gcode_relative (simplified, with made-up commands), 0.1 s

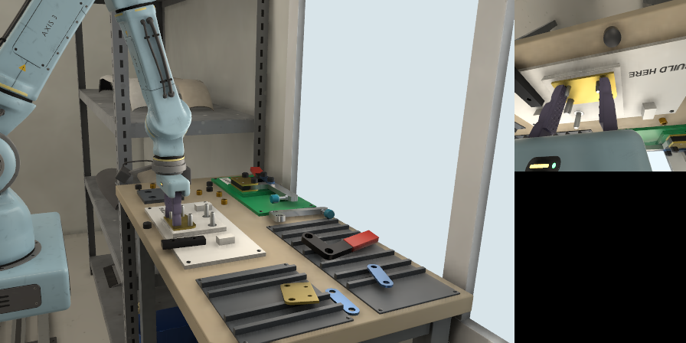R 392 30 28, 0 -1 -100, -1 100 -1, 45. Base. Camera 160 -897 352, 41 88 -24, 91 -42 3

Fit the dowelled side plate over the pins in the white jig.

G91 G1 X0.0 Y0.0 Z0.0 A0.0 B0.0 C0.0 S55.1
